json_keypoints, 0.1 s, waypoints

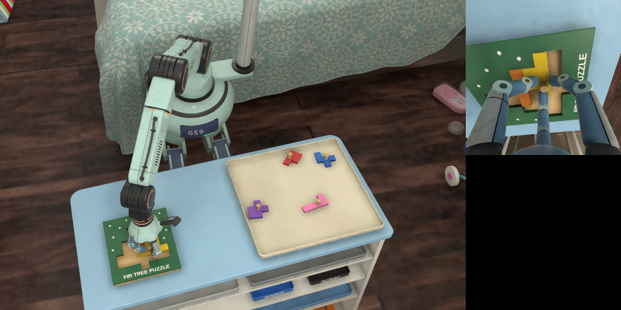R 538 -269 35, 2 2 -100, 81 -59 0, 23, tips 0 -19 146, 17 10 146, -16 10 146. Base. Camera 1436 -276 1453, -63 18 -75, 27 96 1
{"arm": {"points": [536.1, -271.3, 154.9, 520.9, -256.6, 34.8, 555.2, -281.8, 34.9], "thumb": [0.0, -19.1, 146.1], "index": [17.0, 10.1, 146.1], "middle": [-16.4, 9.6, 146.4]}, "base": [0.0, 0.0, 0.000]}

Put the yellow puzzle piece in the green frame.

{"arm": {"points": [535.8, -269.5, 158.9, 517.0, -253.2, 38.8, 557.9, -283.6, 39.1], "thumb": [0.0, -23.1, 146.1], "index": [20.0, 12.1, 146.1], "middle": [-21.8, 12.6, 146.4]}, "base": [-0.9, -0.2, 0.000]}
